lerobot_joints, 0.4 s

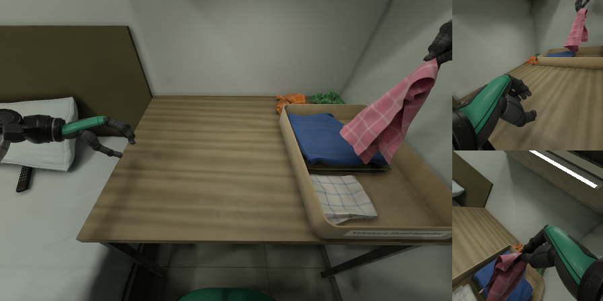R joints 27 69 23 108 95 -77 -5, 483 -373 1159, 31 27 -91, 84 37 39, 0, tips 14 39 125, 22 48 125, 6 49 126, -13 47 122, -27 49 110. L joints 23 50 0 88 109 -77 -35, 497 291 910, -10 -58 -81, -73 60 -34, 34, tips 14 -22 124, 21 -71 125, 4 -72 125, -13 -72 122, -27 -74 109. Torso joints 225. Base. Head 0 39. Camera 149 0 1274, 68 0 -74, 0 -100 0
{"right_j1.pos": 27.4, "right_j2.pos": 69.2, "right_j3.pos": 23.1, "right_j4.pos": 107.7, "right_j5.pos": 95.2, "right_j6.pos": -76.9, "right_j7.pos": -5.0, "right_grip.pos": 0, "right_thumb_x.pos": 14.3, "right_thumb_y.pos": 39.0, "right_thumb_z.pos": 125.2, "right_index_x.pos": 21.8, "right_index_y.pos": 48.1, "right_index_z.pos": 125.0, "right_middle_x.pos": 5.7, "right_middle_y.pos": 48.5, "right_middle_z.pos": 126.2, "right_ring_x.pos": -12.9, "right_ring_y.pos": 47.0, "right_ring_z.pos": 122.1, "right_little_x.pos": -27.3, "right_little_y.pos": 49.5, "right_little_z.pos": 109.6, "left_j1.pos": 22.8, "left_j2.pos": 50.1, "left_j3.pos": 0.0, "left_j4.pos": 88.3, "left_j5.pos": 108.5, "left_j6.pos": -76.8, "left_j7.pos": -35.3, "left_grip.pos": 35, "left_thumb_x.pos": 14.5, "left_thumb_y.pos": -22.5, "left_thumb_z.pos": 124.3, "left_index_x.pos": 21.0, "left_index_y.pos": -71.5, "left_index_z.pos": 125.2, "left_middle_x.pos": 4.2, "left_middle_y.pos": -71.6, "left_middle_z.pos": 125.0, "left_ring_x.pos": -12.7, "left_ring_y.pos": -72.0, "left_ring_z.pos": 121.9, "left_little_x.pos": -27.3, "left_little_y.pos": -74.0, "left_little_z.pos": 109.2, "t1.pos": 224.8, "forward.pos": 0.0, "left.pos": 0.0, "turn_left.pos": 0.0, "pan.pos": 0.0, "tilt.pos": 39.0}

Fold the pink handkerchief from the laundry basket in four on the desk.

{"right_j1.pos": 41.2, "right_j2.pos": 71.2, "right_j3.pos": 4.8, "right_j4.pos": 108.1, "right_j5.pos": 98.2, "right_j6.pos": -66.9, "right_j7.pos": -0.1, "right_grip.pos": 0, "right_thumb_x.pos": 20.6, "right_thumb_y.pos": 79.0, "right_thumb_z.pos": 103.4, "right_index_x.pos": 18.0, "right_index_y.pos": 26.7, "right_index_z.pos": 114.2, "right_middle_x.pos": 4.9, "right_middle_y.pos": 36.9, "right_middle_z.pos": 119.0, "right_ring_x.pos": -12.9, "right_ring_y.pos": 47.4, "right_ring_z.pos": 122.0, "right_little_x.pos": -27.4, "right_little_y.pos": 49.4, "right_little_z.pos": 109.6, "left_j1.pos": 23.1, "left_j2.pos": 50.4, "left_j3.pos": -0.3, "left_j4.pos": 90.5, "left_j5.pos": 109.1, "left_j6.pos": -73.6, "left_j7.pos": -20.7, "left_grip.pos": 38, "left_thumb_x.pos": 15.5, "left_thumb_y.pos": -20.6, "left_thumb_z.pos": 124.3, "left_index_x.pos": 21.0, "left_index_y.pos": -71.6, "left_index_z.pos": 125.2, "left_middle_x.pos": 4.2, "left_middle_y.pos": -72.5, "left_middle_z.pos": 125.0, "left_ring_x.pos": -12.7, "left_ring_y.pos": -72.6, "left_ring_z.pos": 121.8, "left_little_x.pos": -27.3, "left_little_y.pos": -74.3, "left_little_z.pos": 109.2, "t1.pos": 224.7, "forward.pos": 0.0, "left.pos": 0.1, "turn_left.pos": 0.0, "pan.pos": 0.0, "tilt.pos": 38.9}
